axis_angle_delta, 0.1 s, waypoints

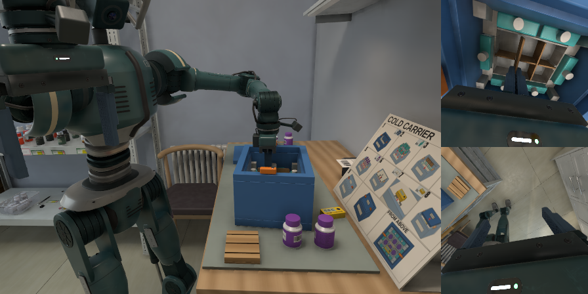R 354 -325 350, 0 0 -100, 0 -100 0, 110. L 413 226 118, 0 1 -100, 30 -95 -1, 2. Base. Camera 676 -506 445, -48 82 -31, 87 49 -5

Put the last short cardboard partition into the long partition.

left position: 0.0 0.0 -1.6; rotation: -0.92 0.11 0.38 0.8; gripper: 0.0
base: 0.0 0.0 0.0
